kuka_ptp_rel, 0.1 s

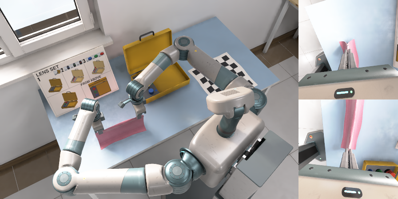R joints 93 7 -94 103 -89 86 27, 498 83 118, 0 0 -100, 94 -34 0, 3. L joints 85 52 -84 110 87 -93 -53, 573 293 117, 1 0 -100, 94 -35 1, 3. Torso joints 647. Base. Camera -102 516 1432, 41 -35 -84, -69 -73 -3

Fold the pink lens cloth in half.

R: PTP_REL {A1 -0.24, A2 0.31, A3 0.32, A4 -1.01, A5 0.79, A6 0.11, A7 -1.32}
R: GRIP(5.9)
L: PTP_REL {A1 0.68, A2 -1.03, A3 -0.79, A4 -1.61, A5 0.79, A6 -0.57, A7 -0.47}
L: GRIP(5.7)
SET_torso({t1 1.0})
